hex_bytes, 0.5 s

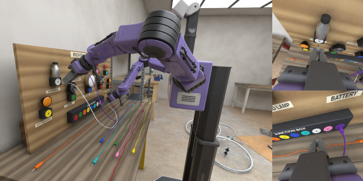R -238 351 998, -75 64 16, 21 1 98, 12. L -326 112 628, -75 64 15, 20 1 98, 12. Base. Camera 435, 1 22 97, 100 -6 0

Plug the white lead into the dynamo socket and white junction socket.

8068018128097FB7E6FFF81B8058107EA7FF813FFF800800800
